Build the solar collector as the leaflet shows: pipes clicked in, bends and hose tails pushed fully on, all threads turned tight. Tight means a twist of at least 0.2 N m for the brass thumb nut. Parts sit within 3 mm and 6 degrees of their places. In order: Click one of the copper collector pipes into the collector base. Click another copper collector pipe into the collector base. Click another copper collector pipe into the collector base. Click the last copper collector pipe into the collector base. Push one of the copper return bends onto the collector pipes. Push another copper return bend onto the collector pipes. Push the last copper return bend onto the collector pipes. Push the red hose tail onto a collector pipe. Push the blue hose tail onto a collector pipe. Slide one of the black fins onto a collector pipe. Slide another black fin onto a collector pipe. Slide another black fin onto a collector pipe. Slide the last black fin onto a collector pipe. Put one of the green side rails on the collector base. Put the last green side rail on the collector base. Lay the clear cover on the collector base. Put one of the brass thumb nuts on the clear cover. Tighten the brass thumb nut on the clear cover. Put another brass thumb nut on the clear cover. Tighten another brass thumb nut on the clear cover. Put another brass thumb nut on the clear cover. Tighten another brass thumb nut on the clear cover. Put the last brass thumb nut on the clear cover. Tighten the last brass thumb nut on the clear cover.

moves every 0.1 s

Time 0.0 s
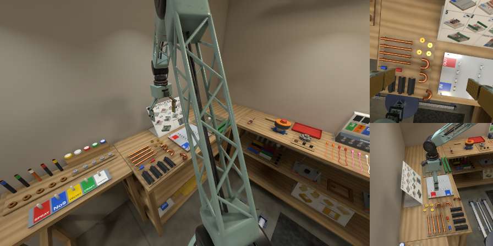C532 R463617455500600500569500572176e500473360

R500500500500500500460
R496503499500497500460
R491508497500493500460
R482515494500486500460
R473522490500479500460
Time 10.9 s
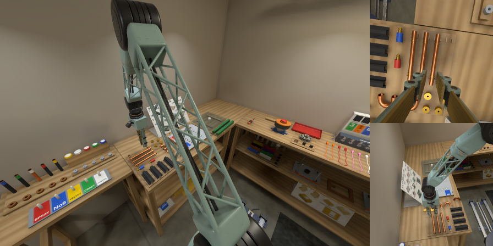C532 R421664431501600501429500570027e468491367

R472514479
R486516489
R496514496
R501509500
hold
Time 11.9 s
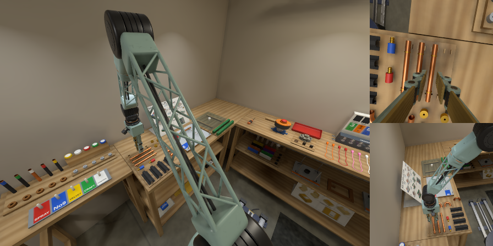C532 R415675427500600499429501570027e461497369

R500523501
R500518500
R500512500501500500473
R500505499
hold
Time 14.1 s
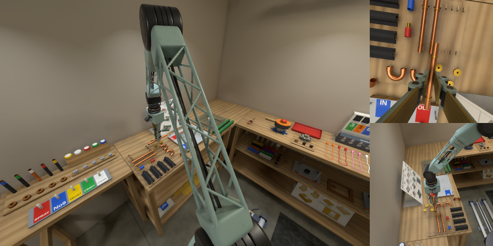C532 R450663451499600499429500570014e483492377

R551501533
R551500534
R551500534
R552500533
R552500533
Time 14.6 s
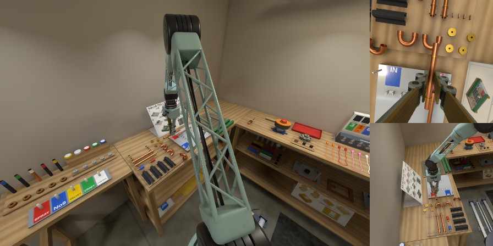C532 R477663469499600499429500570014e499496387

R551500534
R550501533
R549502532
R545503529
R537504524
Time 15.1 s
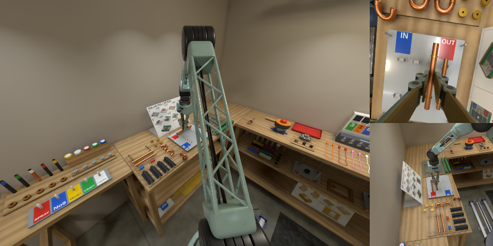C532 R502663486499600498429500570014e515502397

R528507519
R516510511
R506511504
R500508500
hold
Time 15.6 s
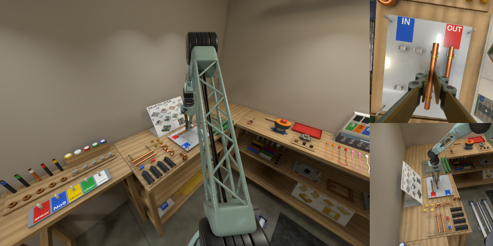C532 R508668490500600500429500570014e519507401

hold
R499499500500501500500
hold
hold
R500503500
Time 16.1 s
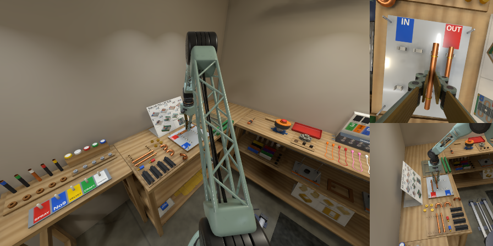C532 R508668490500600500429500571014e518507401

R500507500
R500512500
R500513500
R500514501
R500513500
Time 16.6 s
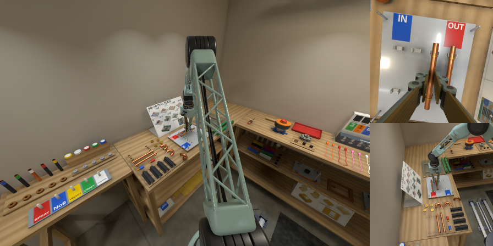C532 R508674490500600500429500571014e518510403

R500512500
R500509500
R500509500
R500510500
R500511500
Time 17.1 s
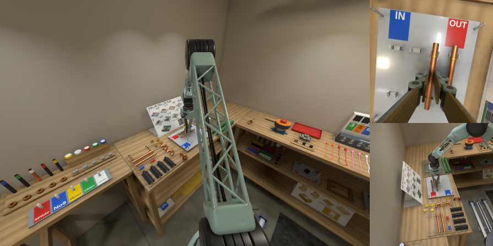C532 R508678490500600500429500571014e518513405

R500515500
R500517500
hold
R500513500
R500508500
R500504500
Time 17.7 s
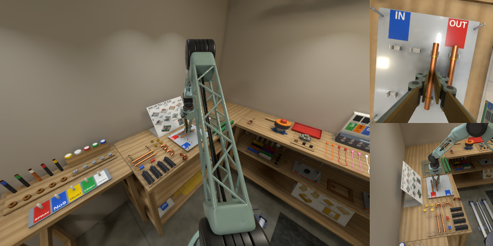C532 R508678490500600500429500571014e518512405

R500501500500500500513
R500500500
hold
R500500500
hold
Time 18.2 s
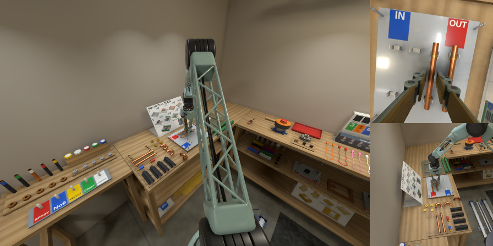C532 R508678490500600500429500571027e518512405

hold
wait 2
R500490500
R498479499500500500495
R489469491
R477468482
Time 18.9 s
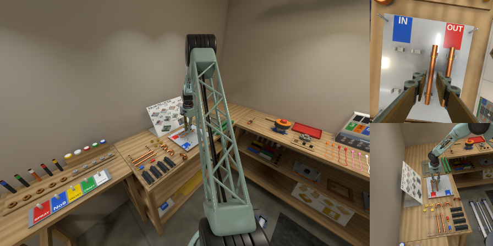C532 R506670489500600500429499571027e517507401

R464475471
R454486464
R448497460
R448500459
R449500459
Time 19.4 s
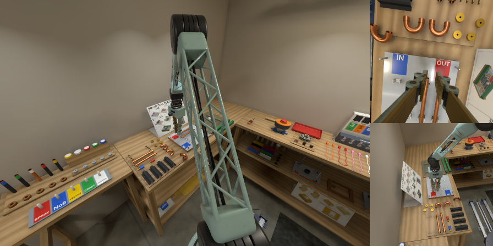C532 R483663470500600501429499571022e504495388

R448500460
R448501459498499501500
R448501460
R448500460
R448500459
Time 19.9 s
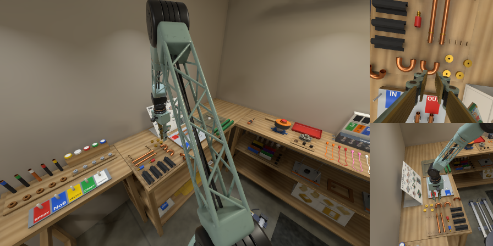C532 R456663447501600501429500570022e487489376

R448501459
R449501460
R450502461
R453505463
R462511471
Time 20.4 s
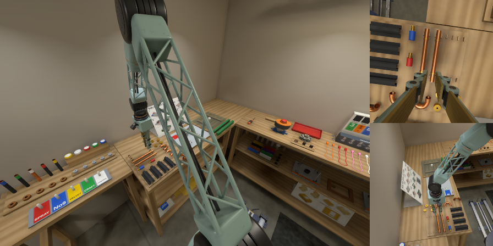C532 R430664426501600501429500570022e471487364

R473516479
R486518490
R495515496
R500509500
hold
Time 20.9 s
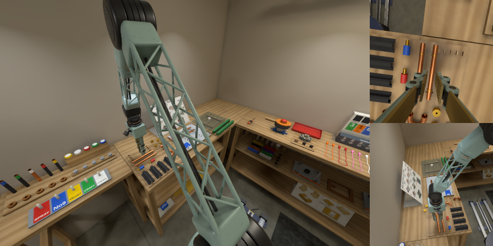C532 R423671420500600500429500570022e464491364

hold
R499508501
R499516502500499500500
R499522502
R500521501
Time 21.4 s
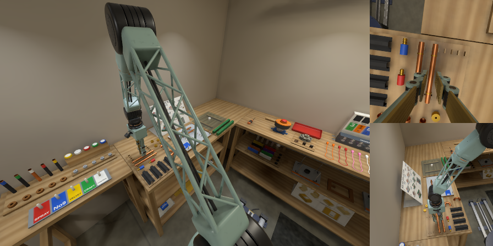C532 R423676421500600499428501570022e463495367

R500517501
R500511500
R500505500
R500503500
hold
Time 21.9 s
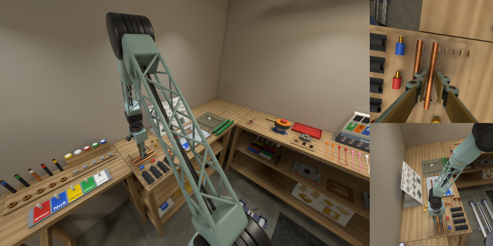C532 R422682421500600500428500570022e461498370

hold
R500500500500500500478
R500500500
hold
hold
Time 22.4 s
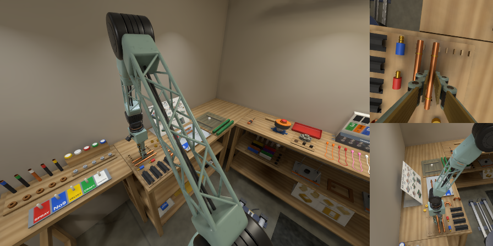C532 R423682421500600500428500570014e461498370

hold
hold
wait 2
R500491500
R501481500
R504467503
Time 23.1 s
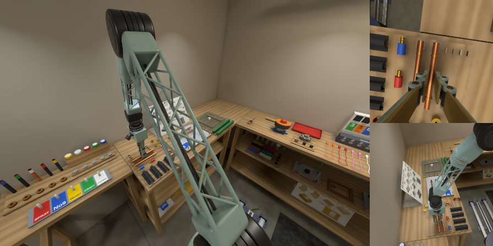C532 R423678421500600500428500570014e462496368

R511460507
R527464516
R541475525
R550488531
R553495532
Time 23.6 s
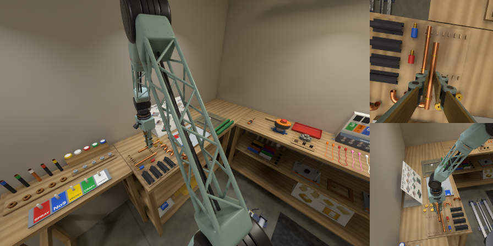C532 R438663431499600499428500570014e477487368

R553500533
R553501533
R553501533
R553501532
R552500532501501499500
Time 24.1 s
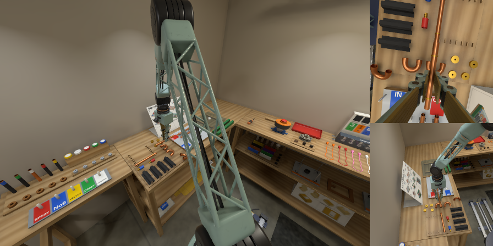C532 R466663448499600499428500570014e494489378

R552500533
R553500533
R553501533
R553501532
R551501532
